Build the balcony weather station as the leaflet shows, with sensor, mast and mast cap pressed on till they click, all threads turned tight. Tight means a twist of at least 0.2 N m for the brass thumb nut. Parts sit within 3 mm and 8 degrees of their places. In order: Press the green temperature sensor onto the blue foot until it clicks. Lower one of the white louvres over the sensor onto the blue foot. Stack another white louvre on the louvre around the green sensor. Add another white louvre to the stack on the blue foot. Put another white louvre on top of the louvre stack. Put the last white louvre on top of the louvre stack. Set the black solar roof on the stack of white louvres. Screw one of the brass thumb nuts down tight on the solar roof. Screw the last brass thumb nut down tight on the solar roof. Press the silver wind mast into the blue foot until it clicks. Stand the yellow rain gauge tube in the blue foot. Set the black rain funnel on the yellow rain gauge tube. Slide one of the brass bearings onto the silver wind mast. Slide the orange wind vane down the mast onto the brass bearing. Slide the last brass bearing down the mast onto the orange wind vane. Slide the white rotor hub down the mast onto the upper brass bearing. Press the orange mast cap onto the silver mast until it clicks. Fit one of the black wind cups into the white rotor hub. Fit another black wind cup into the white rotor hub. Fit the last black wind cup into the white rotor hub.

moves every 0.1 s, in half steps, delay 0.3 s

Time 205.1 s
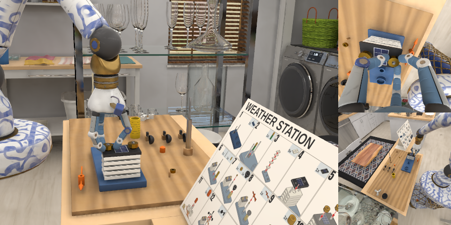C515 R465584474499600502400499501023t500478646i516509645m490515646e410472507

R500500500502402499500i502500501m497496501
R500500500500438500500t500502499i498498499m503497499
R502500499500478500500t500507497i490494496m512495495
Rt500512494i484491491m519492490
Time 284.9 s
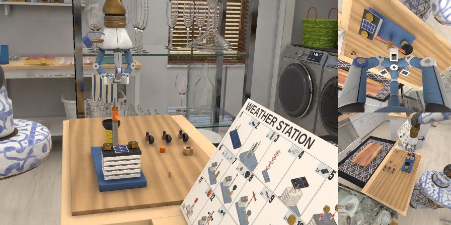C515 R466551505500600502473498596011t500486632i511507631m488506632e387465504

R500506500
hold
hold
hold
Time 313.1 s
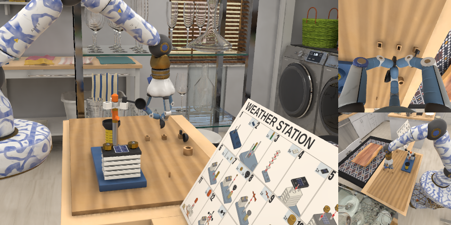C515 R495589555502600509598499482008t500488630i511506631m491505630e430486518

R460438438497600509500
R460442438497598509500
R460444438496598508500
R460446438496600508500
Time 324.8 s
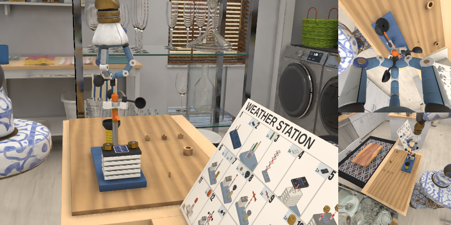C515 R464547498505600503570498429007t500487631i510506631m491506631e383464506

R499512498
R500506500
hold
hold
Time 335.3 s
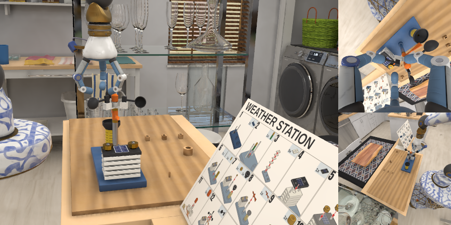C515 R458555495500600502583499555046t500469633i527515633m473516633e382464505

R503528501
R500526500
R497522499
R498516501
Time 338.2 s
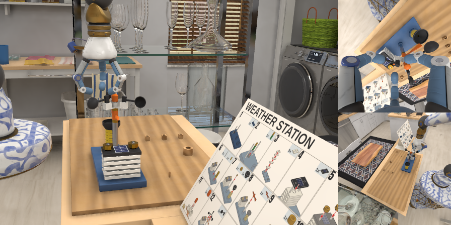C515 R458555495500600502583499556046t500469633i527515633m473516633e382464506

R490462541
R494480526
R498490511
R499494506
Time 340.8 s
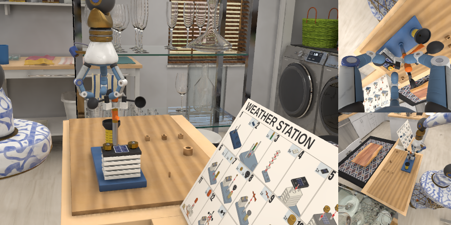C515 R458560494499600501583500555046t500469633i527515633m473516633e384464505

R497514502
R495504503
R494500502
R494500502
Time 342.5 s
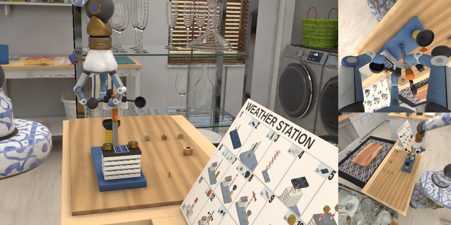C515 R458563495499600501583500555046t500469633i527515633m473516633e385464505

R500486500
R500492500
hold
hold
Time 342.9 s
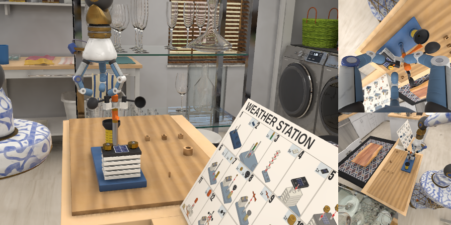C515 R458556495499600501583500555046t500469633i527515633m473516633e382464506

hold
R491500508
R485500517
R485502517
R491506511
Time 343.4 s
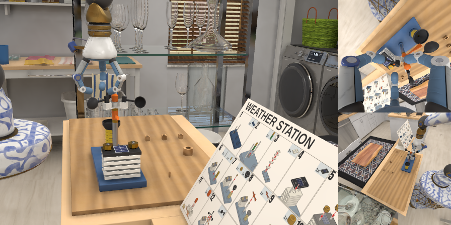C515 R458555495499600501583500555046t500469633i527515633m473516633e382464506

R495508503
R498510501
R500510500
R500508500
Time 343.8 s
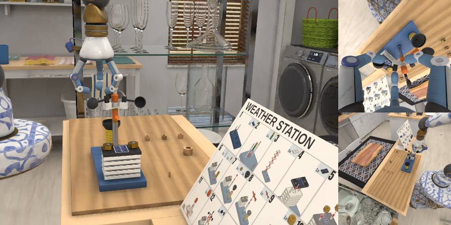C515 R455556498499600501583500555046t500469633i527515633m473516633e379464506

R500506500
hold
hold
hold
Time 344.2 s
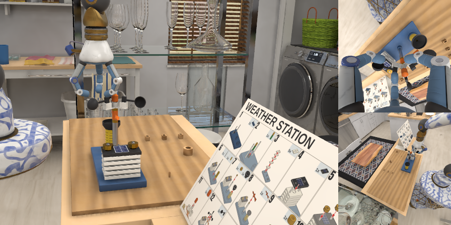C515 R455558498499600501583500555046t500469633i527515633m473516633e380464506

R498502501
hold
hold
hold
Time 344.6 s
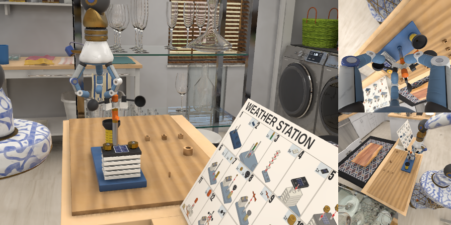C515 R455559498499600501583500555046t500469633i527515633m473516633e380464506

hold
R498502501
hold
R498500501
hold
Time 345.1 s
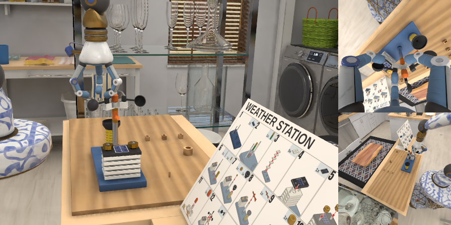C515 R454559498499600501583500555046t500469633i527515633m473516633e380464506

hold
R500496500m499499500
R500490500
R500478500
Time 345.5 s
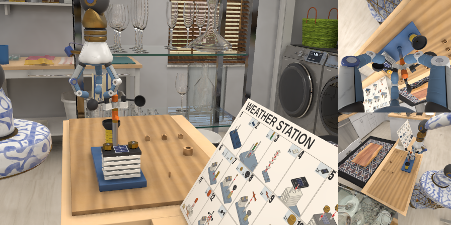C515 R454559499499600501583500555046t500469633i527515633m473516632e380464506

R500466500m500501500
R498456501
R496452505t500497502i503502503m497502503
R490454514t500494507i508505510m492505510
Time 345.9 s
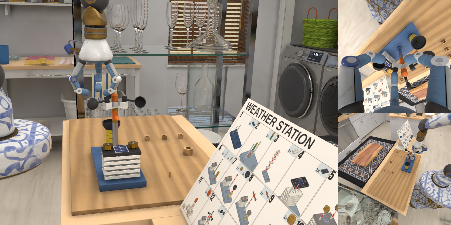C515 R454557499499600501583500555046t500469633i527515633m473515632e379464506

R483458521t500488513i509505512m491505512
R481460525t500490511i509505510m491505510e472500512
R481464522
R489474515
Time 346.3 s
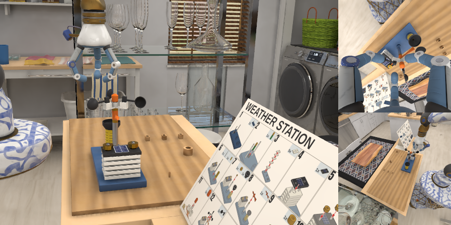C515 R453547500499600501583500555053t500466635i530517637m470517636e374464507

R494482509
R499490503t500498500
R500494500
hold
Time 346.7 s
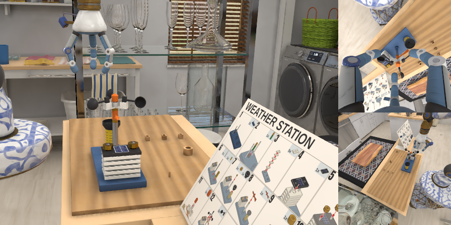C515 R449539505499600501583500556073t500457647i539523647m461523646e369464509

hold
hold
hold
hold
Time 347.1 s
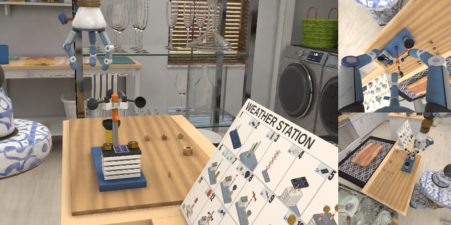C515 R449538505499600501583500556075t500455647i539523647m461523646e369464509

hold
hold
hold
hold
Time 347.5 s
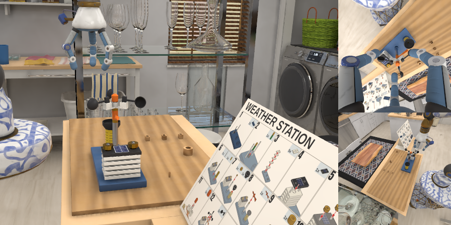C515 R449538505499600501583500556075t500455647i539523647m460523646e369464509

hold
hold
hold
hold
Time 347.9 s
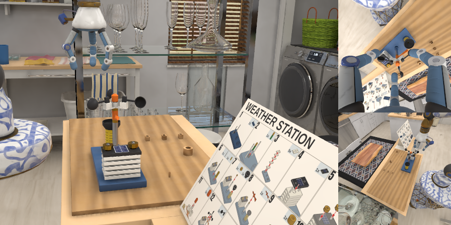C515 R449538505499600501583500556075t500455647i539523647m461523646e369464509

done
